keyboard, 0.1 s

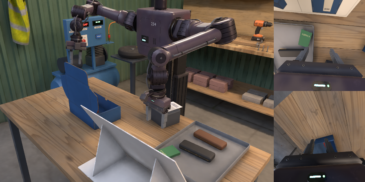R -360 425 1353, -8 98 -20, 90 16 41, 35. L 84 537 873, 0 100 1, -70 -1 72, 73. Base. Camera 666, 0 41 91, 100 -1 0

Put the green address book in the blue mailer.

L> d16 f2 s16 e4
